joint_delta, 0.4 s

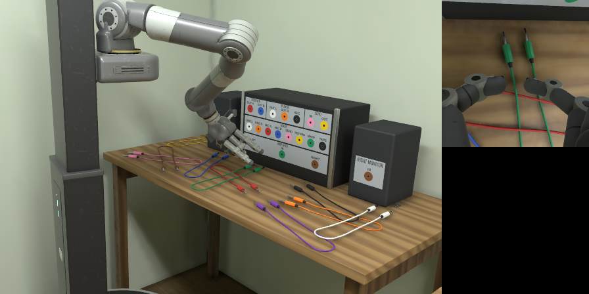R joints 51 93 44 128 39 -81 33, 521 22 69, 58 -7 -81, 8 -99 15, 22, tips 0 -24 158, 30 123 159, 0 21 160, -30 123 159. Torso joints 984. Camera -419 -1528 599, 47 84 -27, 88 -48 3

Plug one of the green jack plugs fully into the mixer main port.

R461537497401481557472499t500500500i500502498m500500500r500502498 T501
